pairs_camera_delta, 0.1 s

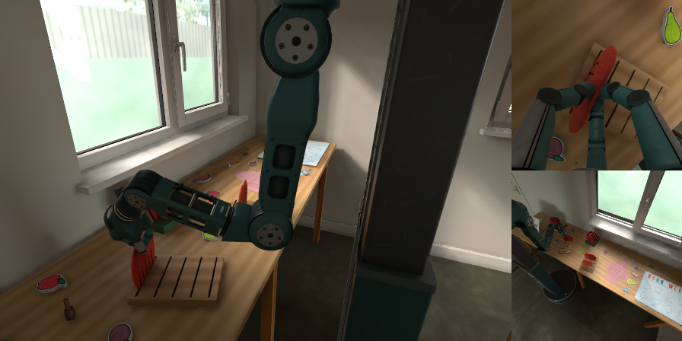R -297 194 749, -1 68 74, 100 2 0, 0, tips 0 -11 152, 5 3 151, -5 3 152. Base. Camera 1353, 1 -92 -38

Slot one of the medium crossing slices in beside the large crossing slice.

position x=+0 y=-28 z=-11 rotation rx=+0.0 ry=+0.0 rz=+0.1 grip=+24 thumb thumb_x=+0 thumb_y=+24 thumb_z=-15 index index_x=-27 index_y=-15 index_z=-22 middle middle_x=+26 middle_y=-15 middle_z=-23 | base forward=+0 left=+0 turn_left=+0.0
